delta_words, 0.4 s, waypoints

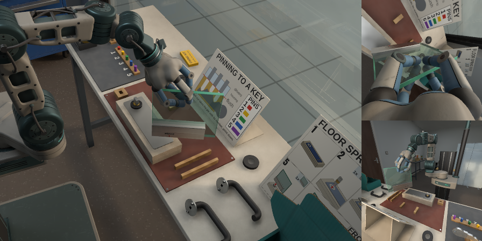R 62 729 751, 58 82 -3, 54 -41 -73, 12, tips 0 -15 155, 15 0 156, 0 16 156, -16 0 156. Base. Camera 984, 5 74 67, 100 -7 0

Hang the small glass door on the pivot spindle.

R left 70 up 11 away 69 cw 29 close 12t500525484i462500469m500461469r539500468 B500500500
